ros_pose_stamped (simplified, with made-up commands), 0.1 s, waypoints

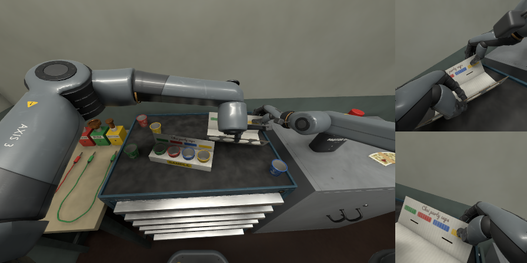R 616 -266 73, 33 41 -85, 94 -3 35, 0, tips 18 50 121, 25 66 124, 6 59 124, -13 57 120. L 505 -159 74, 3 -22 -98, -99 13 -6, 0, tips 17 -38 123, 24 -53 124, 6 -44 72, -13 -41 64. Camera 132 0 463, 73 0 -69, 0 -100 0
right_pose: {position: {x: 0.6163, y: -0.2656, z: 0.0730}, orientation: {x: -0.665, y: -0.694, z: -0.274, w: 0.024}}
right_gripper: {position: 0.0000}
right_thumb: {thumb_x: 0.0179, thumb_y: 0.0498, thumb_z: 0.1205}
right_index: {index_x: 0.0253, index_y: 0.0660, index_z: 0.1239}
right_middle: {middle_x: 0.0056, middle_y: 0.0589, middle_z: 0.1240}
right_ring: {ring_x: -0.0135, ring_y: 0.0572, ring_z: 0.1203}
left_pose: {position: {x: 0.5050, y: -0.1589, z: 0.0738}, orientation: {x: 0.655, y: -0.748, z: 0.092, w: 0.061}}
left_gripper: {position: 0.0000}
left_thumb: {thumb_x: 0.0167, thumb_y: -0.0384, thumb_z: 0.1229}
left_index: {index_x: 0.0240, index_y: -0.0525, index_z: 0.1243}
left_middle: {middle_x: 0.0056, middle_y: -0.0437, middle_z: 0.0720}
left_ring: {ring_x: -0.0132, ring_y: -0.0405, ring_z: 0.0639}

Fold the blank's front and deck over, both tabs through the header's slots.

right_pose: {position: {x: 0.6166, y: -0.2656, z: 0.0691}, orientation: {x: -0.665, y: -0.695, z: -0.272, w: 0.026}}
right_thumb: {thumb_x: 0.0173, thumb_y: 0.0568, thumb_z: 0.1171}
right_index: {index_x: 0.0243, index_y: 0.0578, index_z: 0.1221}
right_middle: {middle_x: 0.0056, middle_y: 0.0529, middle_z: 0.1220}
right_ring: {ring_x: -0.0134, ring_y: 0.0573, ring_z: 0.1203}
left_pose: {position: {x: 0.5201, y: -0.1635, z: 0.0788}, orientation: {x: 0.650, y: -0.752, z: 0.054, w: 0.097}}
left_thumb: {thumb_x: 0.0176, thumb_y: -0.0490, thumb_z: 0.1192}
left_index: {index_x: 0.0230, index_y: -0.0426, index_z: 0.1197}
left_middle: {middle_x: 0.0056, middle_y: -0.0437, middle_z: 0.0690}
left_ring: {ring_x: -0.0132, ring_y: -0.0405, ring_z: 0.0619}
